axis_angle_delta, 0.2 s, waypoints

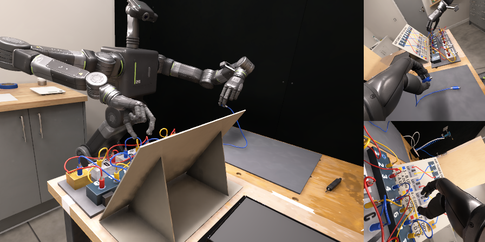R 403 -419 1020, 52 -25 -82, 80 47 37, 34, tips 14 22 124, 24 71 125, 6 72 126, -10 40 66, -21 39 60. L 524 32 1063, -18 -17 -97, -10 98 -15, 9, tips 15 -34 124, 24 -58 125, 6 -59 125, -10 -41 57, -22 -41 52. Base. Camera 818 -949 1292, -43 84 -32, 87 48 8

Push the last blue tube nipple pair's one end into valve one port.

right position: 0.0 0.0 0.0; gripper: 3.4; thumb: 0.0 0.0 0.0; index: 0.0 -0.1 0.0; middle: 0.0 0.0 0.0; ring: 0.0 0.0 0.0; little: 0.0 0.0 0.0
left position: 1.6 -1.0 3.3; rotation: -0.24 0.26 0.93 10.2; gripper: 0.0; thumb: 0.1 -1.0 -0.3; index: -0.1 0.6 -0.2; middle: 0.0 0.4 -0.2; ring: -0.1 -0.1 -0.1; little: 0.0 -0.1 -0.1
base: 0.0 0.0 0.0
